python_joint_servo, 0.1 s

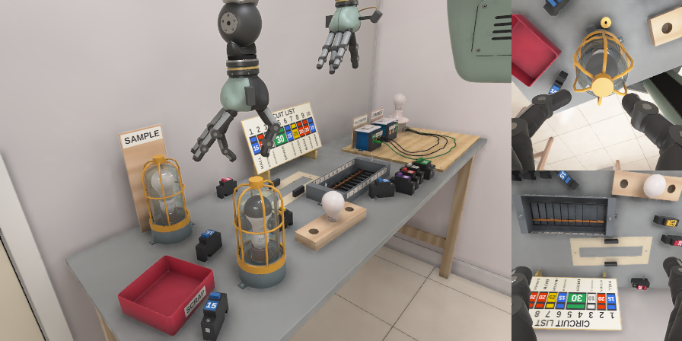R joints -47 136 60 125 -74 26 77, 435 -215 419, 0 0 -100, 0 100 0, 126, tips 0 -76 145, 23 100 131, 0 74 147, -23 100 131. L joints 118 41 -127 125 -65 7 -137, 436 213 293, 0 1 -100, -58 -81 -1, 50, tips 0 34 145, 23 -103 129, 0 -33 146, -23 -103 129. Torso joints 912. Base. Camera 34 656 494, 61 -70 -38, -77 -63 -6
right.servo_j([-0.815, 2.379, 1.047, 2.186, -1.291, 0.447, 1.345])
right.gripper.move(0.126)
right.move_thumb(0.000, -0.076, 0.145)
right.move_index(0.023, 0.100, 0.131)
right.move_middle(0.000, 0.074, 0.147)
right.move_ring(-0.023, 0.100, 0.131)
left.servo_j([2.064, 0.719, -2.212, 2.178, -1.130, 0.125, -2.394])
left.gripper.move(0.050)
left.move_thumb(0.000, 0.034, 0.145)
left.move_index(0.023, -0.103, 0.129)
left.move_middle(0.000, -0.033, 0.146)
left.move_ring(-0.023, -0.103, 0.129)
torso.move(0.912)
base.move(0.000, 0.000, 0.000)

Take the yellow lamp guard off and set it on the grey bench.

right.move_thumb(0.000, -0.075, 0.145)
right.move_index(0.023, 0.103, 0.129)
right.move_ring(-0.023, 0.103, 0.129)
left.servo_j([2.047, 0.719, -2.218, 2.184, -1.122, 0.104, -2.389])
left.gripper.move(0.046)
left.move_thumb(0.000, 0.032, 0.145)
left.move_index(0.023, -0.101, 0.130)
left.move_middle(0.000, -0.028, 0.146)
left.move_ring(-0.023, -0.102, 0.130)
